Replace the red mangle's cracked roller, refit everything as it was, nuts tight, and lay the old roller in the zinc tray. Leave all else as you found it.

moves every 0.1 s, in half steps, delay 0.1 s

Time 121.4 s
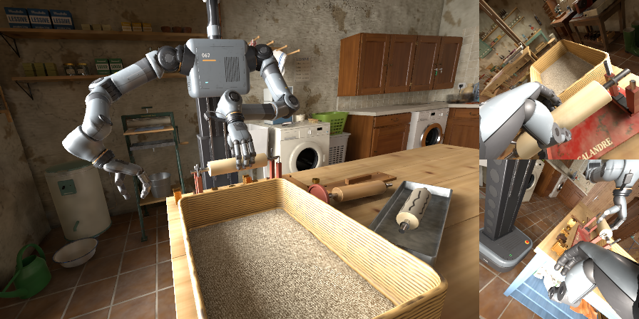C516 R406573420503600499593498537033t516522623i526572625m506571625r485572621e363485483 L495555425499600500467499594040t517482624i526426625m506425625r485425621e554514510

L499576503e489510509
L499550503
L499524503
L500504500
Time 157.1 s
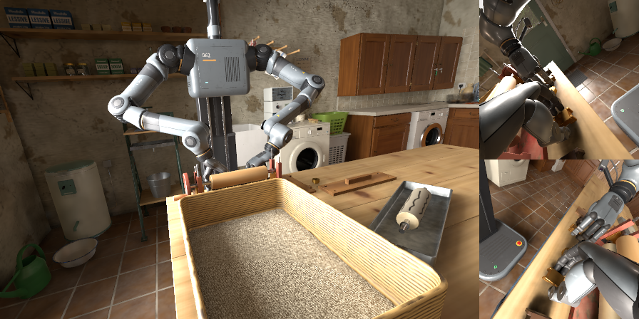C516 R470585448480598492593522528033t517522623i526571625m506572625r485572621e382504476 L511585461495600498595506532033t516478624i526429624m506428625r485428621e588494525

Rt500505500i499494500m500495500r501494500 Lt500494500i500505500m500506500r500505500
Rt500510500 Li499510500m500510500
Rt500507500i499493499m500495500r501494500 Lt500494500i499507500m500505500r500505500
Ri500498500m500495500r501494500 Lt500495500i500505500m500505500r500506500
Ri500496499m500499499r501494500 Lt501495499i500501500m500501500r501508500
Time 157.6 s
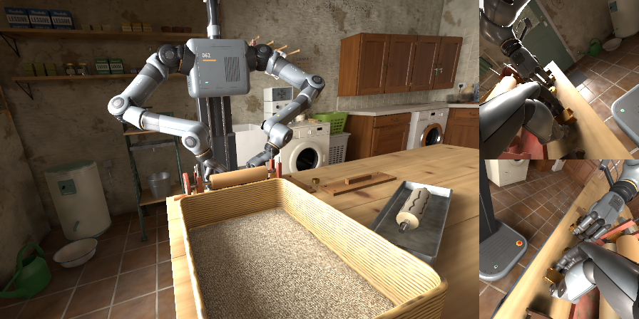C516 R470586448479598492593522528023t517527624i525566625m506567625r486565621e382504476 L511585461495600498595506532022t516474624i525435625m506435625r486433621e588494525

Rt501510497i499492498m500497499 Lt501488496i500505498m500503498
Rt502519494i499489496m500496498 Lt502480494i499509497m500505498
Rt502521493i499488496m500495498 Lt502480493i499511496m500506497
Ri499487496m500494498 Li499512496m500508497r500501500
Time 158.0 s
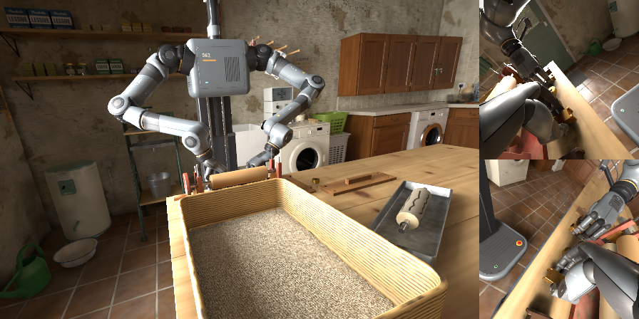C516 R470586448479598492593522528020t517529623i525565625m506566625r486560621e382504476 L511585461495600498595506532019t516471623i525435625m506435625r486440621e588494525

Rr500499500 Lt503481494
R501492502m500493497 L500492500
R501480502 L500480500
R503474501 L502452499
